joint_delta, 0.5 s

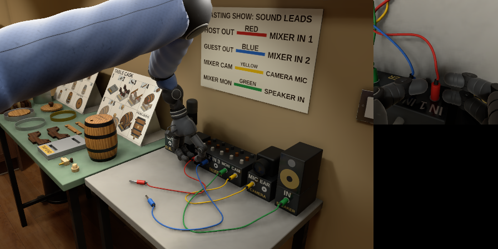R joints 106 3 -125 83 -71 7 72, 863 5 36, 16 -25 -95, -7 96 -27, 24, tips 0 -24 160, 15 22 160, -15 22 160. Torso joints 704. Camera 195 -773 595, 59 72 -37, 77 -63 0

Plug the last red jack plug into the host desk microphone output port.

R518504502526502506503503t500498499i500502500m500502500 T501
